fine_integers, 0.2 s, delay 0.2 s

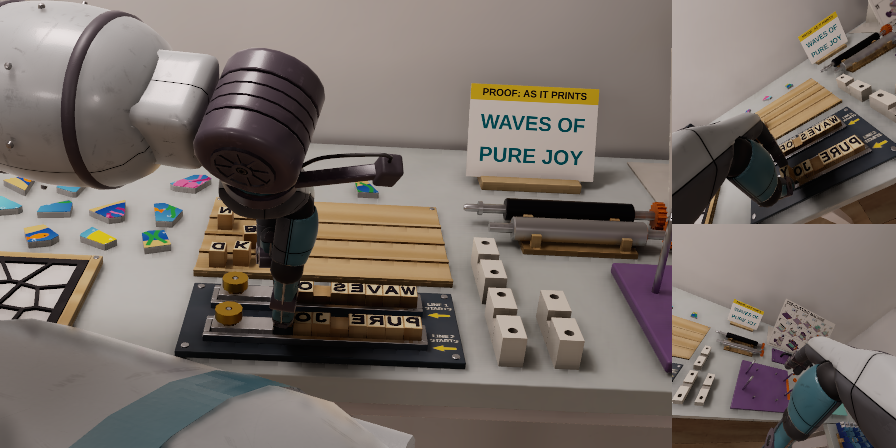R 774 -386 314, 0 0 -100, 100 0 0, 119, tips 21 -14 152, 30 130 154, 6 130 155. L 701 32 51, 0 -1 -100, -90 -43 0, 6, tips 22 -40 153, 23 -77 155, 9 -56 78. Camera 26 -273 502, 84 32 -45, 37 -93 5
77391,-38594,31427,22209,22217,2,11900,2128,-1361,15190,2993,12960,15360,574,13028,15451,70080,3191,5135,26530,-16727,29,616,2150,-3999,15287,2347,-7722,15460,861,-5588,7834

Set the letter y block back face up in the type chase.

77383,-38623,31419,22209,22218,3,11900,2125,-1353,15192,2996,12954,15362,572,13023,15453,70131,3134,4228,26533,-16731,31,0,2254,-5072,15000,2470,-6640,15162,861,-5590,7823
